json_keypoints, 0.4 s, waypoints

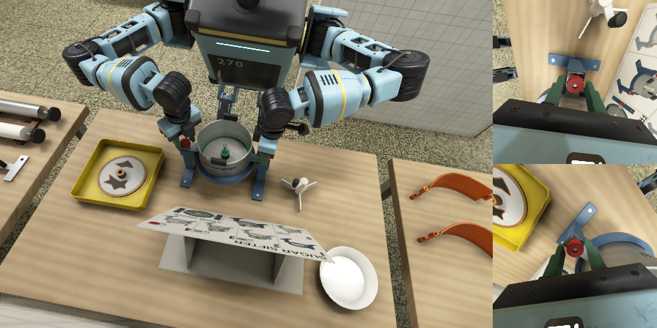R 463 -122 154, -1 0 -100, -80 59 0, 39. L 462 129 154, 1 -1 -100, 100 -8 1, 39. Base. Camera 897 104 803, -52 -4 -85, -17 98 6
{"right": {"points": [463.8, -121.2, 273.9, 486.8, -139.3, 153.8, 439.1, -104.1, 154.0]}, "left": {"points": [460.9, 129.6, 274.0, 491.5, 126.4, 154.3, 432.4, 130.9, 153.8]}, "base": [0.0, 0.0, 0.000]}

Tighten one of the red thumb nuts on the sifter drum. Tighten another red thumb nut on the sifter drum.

{"right": {"points": [463.7, -121.1, 273.9, 480.5, -131.4, 153.8, 445.3, -111.9, 154.0]}, "left": {"points": [460.8, 129.4, 274.0, 482.0, 129.7, 154.2, 441.9, 127.5, 153.8]}, "base": [0.0, -0.1, 0.000]}
